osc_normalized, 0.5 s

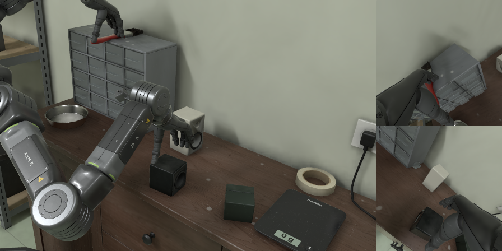R 337 -496 121, 0 0 -100, 99 11 0, 96, tips 15 -12 123, 21 105 125, 4 106 125, -13 106 122, -28 104 102. L 495 -97 326, 0 0 -100, -100 0 0, 96, tips 15 12 123, 21 -106 124, 4 -106 125, -13 -107 122, -28 -104 102. Camera -362 -1068 664, 72 52 -46, 61 -79 6

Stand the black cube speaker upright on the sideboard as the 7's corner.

[0.000, 0.002, -0.273, 0.000, 0.000, 0.000, -1.00, 0.000, 0.000, 0.000, 0.000, 0.000, 0.000, 0.000, 0.000, 0.000, 0.000, 0.000, 0.000, 0.000, 0.000, 0.000, 0.000, 0.000, 0.000, 0.000, 0.000, 0.000, -1.00, 0.000, 0.000, 0.000, 0.000, 0.000, 0.000, 0.000, 0.000, 0.000, 0.000, 0.000, 0.000, 0.000, 0.000, 0.000]
